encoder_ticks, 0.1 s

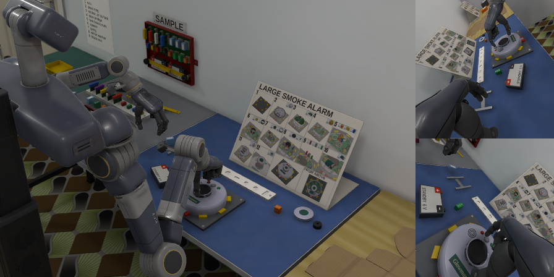R joints 74 28 -77 125 33 -89 3, 412 -191 70, 1 0 -100, 94 34 1, 47, tips 14 5 124, 15 90 125, 7 44 68, -10 40 59, -21 39 54. L joints 50 69 -77 96 88 -72 -30, 478 122 113, 0 0 -100, -35 94 0, 60, tips 15 -9 124, 24 -84 126, 6 -85 126, -10 -40 66, -21 -39 59. Torso joints 550. Base. Camera -545 -1124 1070, 61 59 -53, 69 -73 -1
2889,2370,1176,3473,2419,1034,2085,47,14,5,124,15,90,125,7,44,68,-10,40,59,-21,39,54,2615,2836,1175,3135,3048,1230,1711,60,15,-9,124,24,-84,126,6,-85,126,-10,-40,66,-21,-39,59,550,0,0,2048

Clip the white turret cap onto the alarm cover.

2855,2439,1263,3434,2502,1026,2071,47,15,5,124,15,89,125,7,44,73,-10,40,61,-21,39,56,2615,2835,1174,3135,3047,1231,1711,60,15,-10,124,24,-84,126,6,-85,126,-10,-40,66,-20,-39,60,550,0,0,2048
